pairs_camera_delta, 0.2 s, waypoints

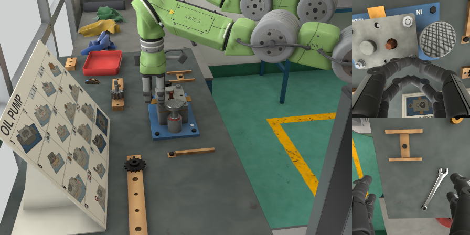R -11 -273 1339, 2 84 54, -99 9 -10, 126, tips 18 -74 147, 18 74 146, -18 74 147, -18 -75 147. L -59 -52 1035, 2 84 54, -1 54 -84, 0, tips 18 7 145, 18 -6 146, -18 -6 146, -18 5 146. Base. Camera 606, -2 -84 -54

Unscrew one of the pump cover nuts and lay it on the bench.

R: position x=+1 y=-1 z=+0 thumb thumb_x=+0 thumb_y=+0 thumb_z=-1 index index_x=+0 index_y=+0 index_z=+0 middle middle_x=+0 middle_y=+1 middle_z=+0 ring ring_x=+0 ring_y=+0 ring_z=+0 | L: position x=+2 y=-1 z=+2 rotation rx=+0.1 ry=+8.4 rz=+5.4 thumb thumb_x=+0 thumb_y=+4 thumb_z=+1 index index_x=+0 index_y=-5 index_z=+0 middle middle_x=+0 middle_y=-5 middle_z=+0 ring ring_x=+0 ring_y=+6 ring_z=+0 | base forward=+0 left=+0 turn_left=+0.0
